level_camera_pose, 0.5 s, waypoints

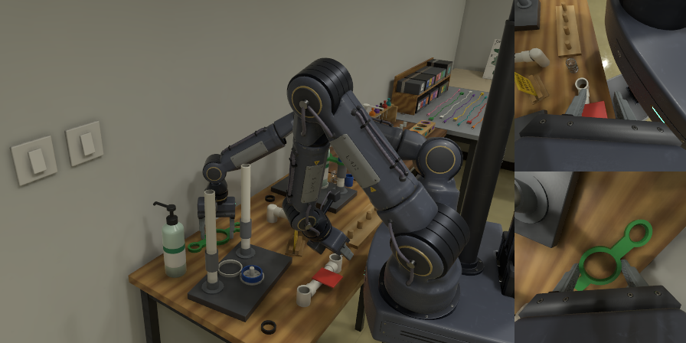R -112 776 1191, 0 100 0, -100 0 -5, 77. L 220 675 971, 52 74 41, 63 -1 -78, 50. Base. Camera 791, 1 43 90, 100 -1 0
R472694548500600500400500495077 L555669493552574541563499422050 B500500500

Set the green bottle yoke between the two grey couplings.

R472648543500600500400500491065
